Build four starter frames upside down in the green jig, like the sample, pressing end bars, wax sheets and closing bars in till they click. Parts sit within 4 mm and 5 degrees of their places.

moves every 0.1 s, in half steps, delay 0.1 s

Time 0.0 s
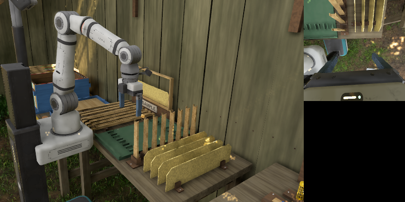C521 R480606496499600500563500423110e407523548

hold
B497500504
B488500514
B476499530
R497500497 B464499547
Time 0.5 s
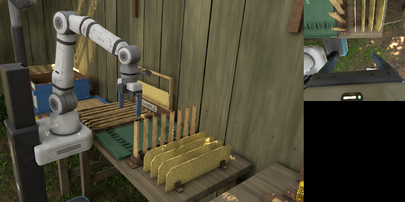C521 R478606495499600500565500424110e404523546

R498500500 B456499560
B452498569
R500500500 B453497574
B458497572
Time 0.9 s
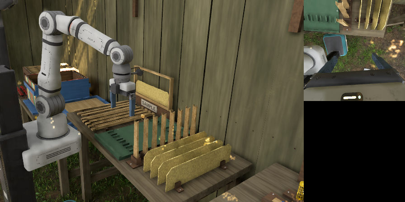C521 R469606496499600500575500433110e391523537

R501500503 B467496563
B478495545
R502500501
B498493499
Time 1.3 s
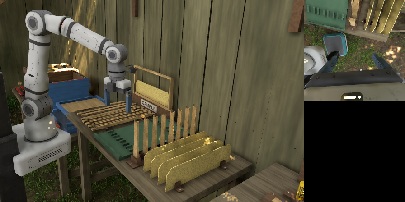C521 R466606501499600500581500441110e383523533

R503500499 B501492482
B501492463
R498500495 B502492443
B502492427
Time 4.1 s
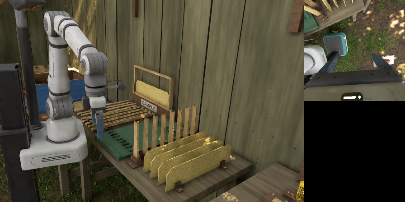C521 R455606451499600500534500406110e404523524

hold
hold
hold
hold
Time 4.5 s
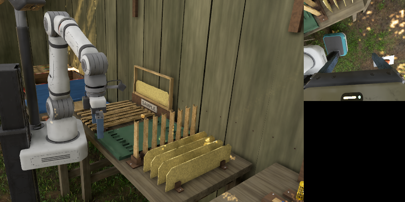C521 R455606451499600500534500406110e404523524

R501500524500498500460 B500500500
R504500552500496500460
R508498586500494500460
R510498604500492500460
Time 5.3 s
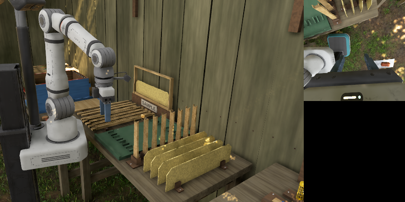C521 R458606487499600499543500410048e391521542

R512498621502490500500
R512498623502490500500
R510500622502490500500
R510500622502490500500
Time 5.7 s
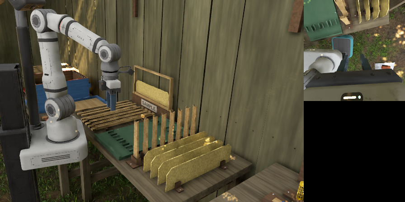C521 R460606508499600499548500413037e380522547

R510498622502490500500
R512498623502492500500
R512500623502492500500
R512500623502490500500
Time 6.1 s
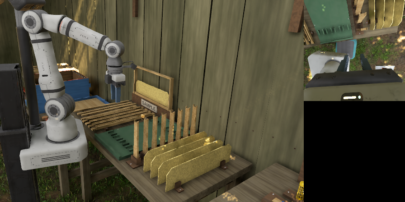C521 R462606532499600499554499416037e373523543

R512502621504490500500
R512508621504492500500
R512516621
R512522621
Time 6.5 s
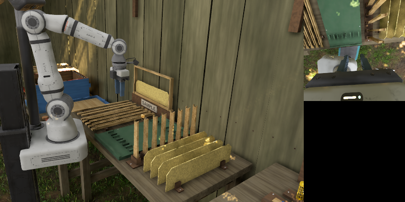C521 R464608556500600499558500419037e377522538

R512524621
R511528619
R511530619
R511532619
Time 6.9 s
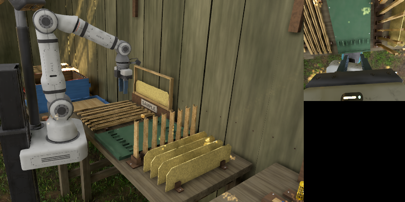C521 R466613579500600499558499419037e389521539

R511532619
R513530619
R511530619
R511530619
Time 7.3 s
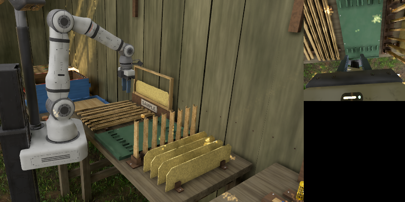C521 R468619602500600499558499419037e402522549

R511532619
R513532619
R513532619
R511530619500500500500
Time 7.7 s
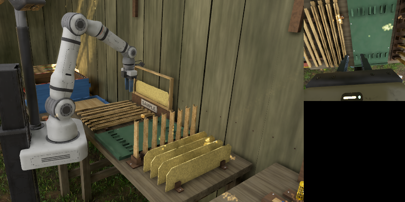C521 R470625625500600499558499419037e414526564

R511530617
R510530610
R510524587
R507516562
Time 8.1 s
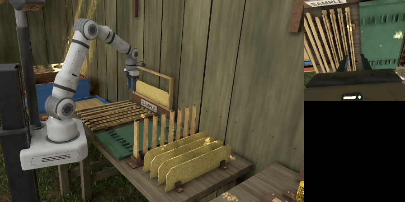C521 R472631648500600499558499419037e421533580

R504508532
R501504512
hold
hold
hold
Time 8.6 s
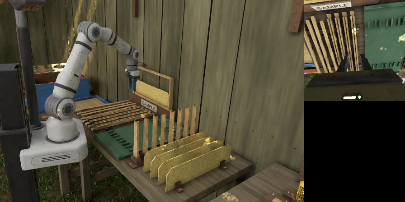C521 R472632651500600499558499419037e422535583

R500504500
R500514500e500516500
R500532500e500534500
R500548500e502548500
R500556500e502550504
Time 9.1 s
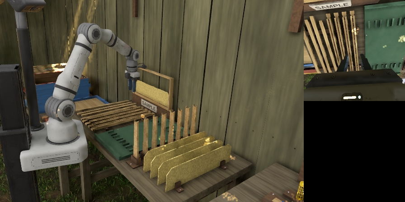C521 R472636651500600499558499419037e423541583

R500554500e502548504
R500548500e502546502
R500542500e500544500
R500542500e500544500
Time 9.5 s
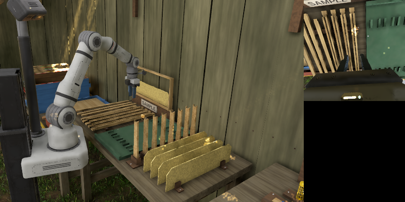C521 R473647651500600499558499419037e423550583

R500536500e498542498
R500520500e498532496
hold
hold
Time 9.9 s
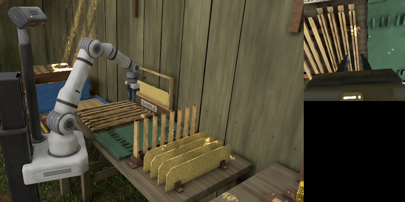C521 R473653651500600499558499419037e422557583

hold
hold
hold
R491518491
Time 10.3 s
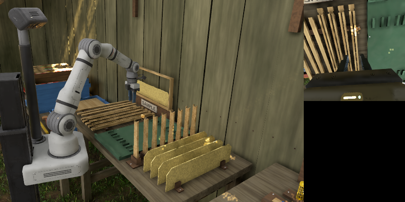C521 R473653651500600499558499419037e423556583

R480538484
R469562473
R462576468500498500500
R462584466
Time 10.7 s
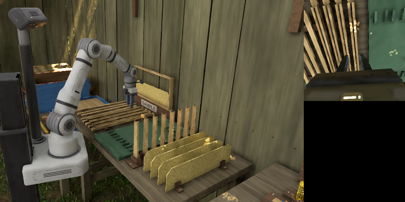C521 R467664646500600499559499419037e422556583

R466582470
R477576478
R487570487
R496558496
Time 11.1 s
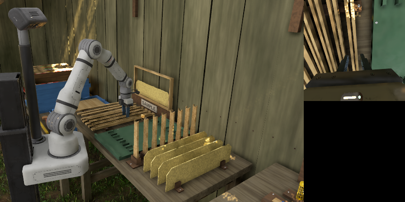C521 R462681642500600499559499419037e423558586

R498546498
R500526500
hold
hold
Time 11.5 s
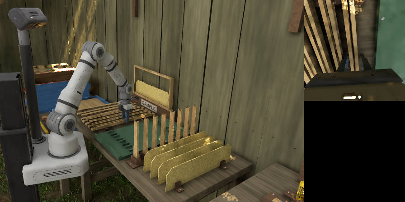C521 R462686642500600499559499419037e425561589

R500498500502500500463
hold
R500500500500500500500
hold
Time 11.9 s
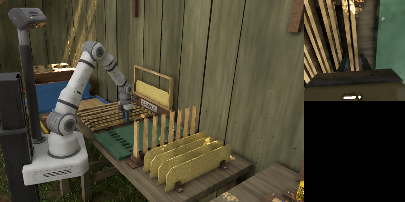C521 R462685642500600500559500419027e425560589

hold
hold
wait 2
R500478500
R500454498
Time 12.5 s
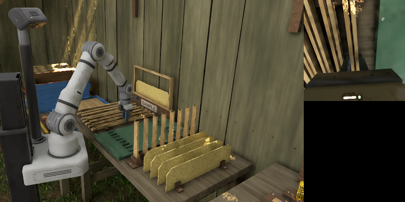C521 R462685642500600500559500419025e425560588

R507434489
R517432476
R537452454
R550474430
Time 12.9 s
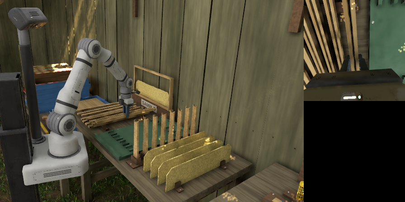C521 R465672637500600500559500419025e422555580

R563492414
R566498408
R568500406
R568500406
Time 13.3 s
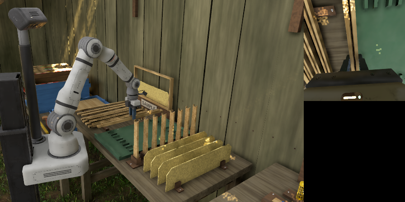C521 R480672617499600500559500419025e426553572

R570498406
R570500406
R568500406
R568500406
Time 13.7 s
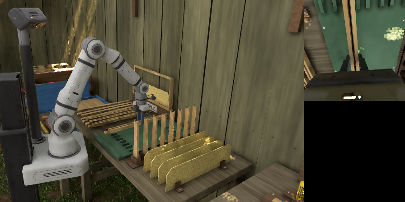C521 R493672598499600500559501419025e431553564

R568498406
R568500408
R561508417
R552518430
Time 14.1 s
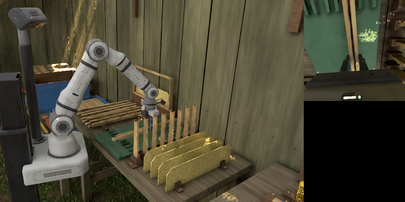C521 R505672582499600500559501419025e438555558

R533528454
R517534476
R503524494
R500512498
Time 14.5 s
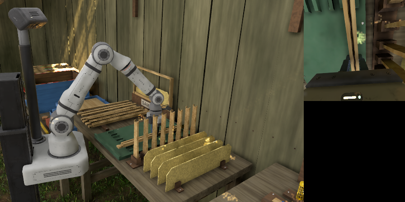C521 R510678576499600500559500419025e444558556

R500500500
hold
hold
R498508500
R498516500
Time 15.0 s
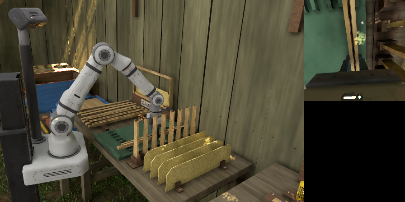C521 R510678576500600500559500419025e444558556

R498522500
R498522500
R496522500
R498520500
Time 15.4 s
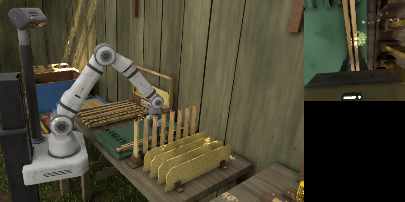C521 R509683576499600500559500419025e446559557

R498512500
hold
hold
R500502500500500500513
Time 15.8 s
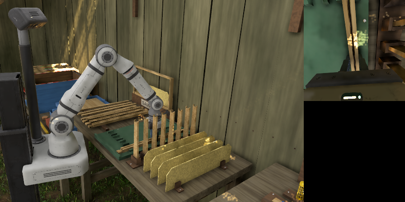C521 R509685576500600500559500419025e447560558

hold
hold
hold
hold
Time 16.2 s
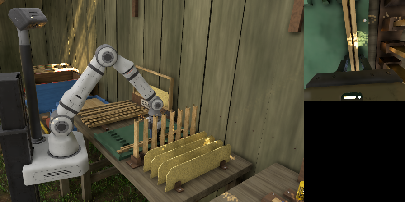C521 R509685576500600500559500419038e447560558

hold
R498478504
R493454511
R482440536
R469444562
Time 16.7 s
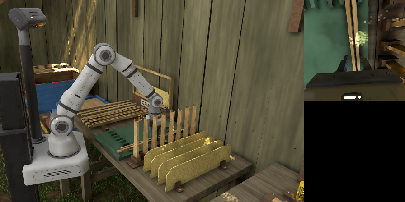C521 R508678579500600500559500419038e442557558

R459456585
R452464596
R449470602
R447472605
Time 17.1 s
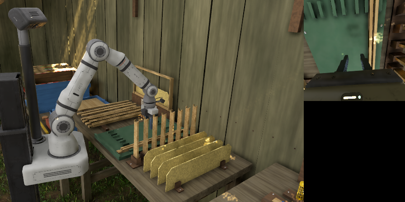C521 R499670597500600499559499419038e434554563

R447472603
R449472602
R449472602
R449472602
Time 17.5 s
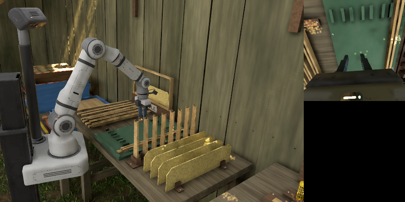C521 R489664618500600499559499419038e428553570

R449472602
R449472602
R449472602
R449472600
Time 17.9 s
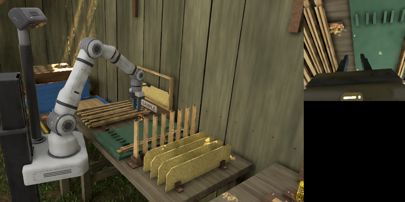C521 R478659638500600499559499419038e425555578

R449472598
R452474594
R462480575
R476486551
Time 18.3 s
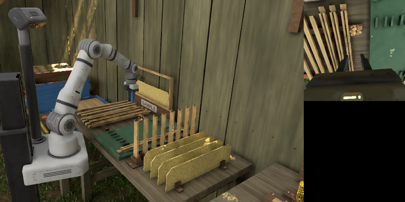C521 R469654657500600499559499419038e422558586

R487492526
hold
hold
R502500500
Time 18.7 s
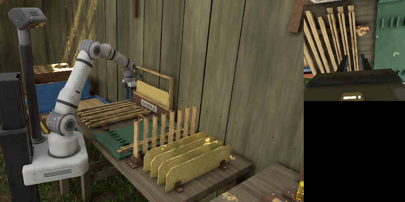C521 R467653660500600499559499419038e421558588

hold
R500500500
hold
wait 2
R491516493
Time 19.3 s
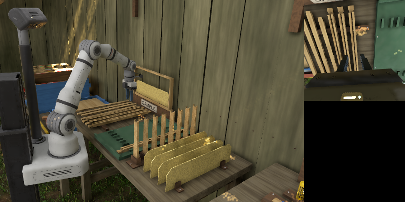C521 R467653660500600500559500419038e421558588

R480536484
R465560474
R456574469
R454584467
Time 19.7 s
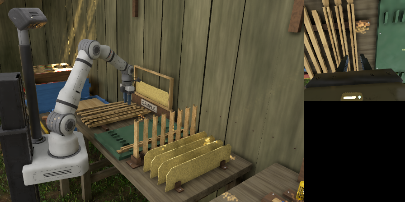C521 R462663656500600500559500419038e420558587

R460584470
R473576479
R485568488
R493558495
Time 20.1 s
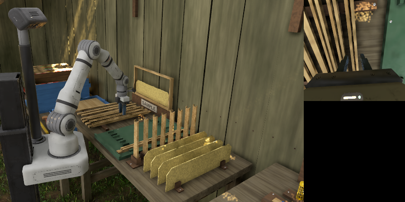C521 R456679651500600500559500419038e420560590

R498546498
R500526500
hold
hold
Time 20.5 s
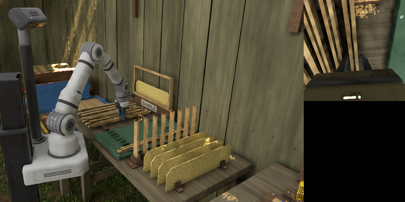C521 R455685651500600500559500419038e422562593

R500500500500500500463
R500500500
hold
hold
hold
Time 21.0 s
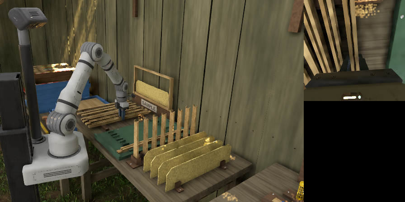C521 R455685651500600500559500419025e422562593

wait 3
R500476500
R502450498
R509430487
R519432472
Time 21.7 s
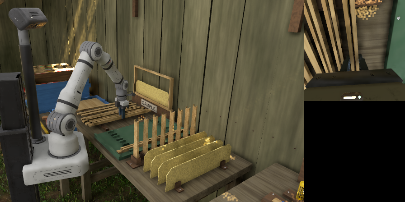C521 R455679651500600500559500419025e420559589

R540454447
R556478423
R568496408
R572498403
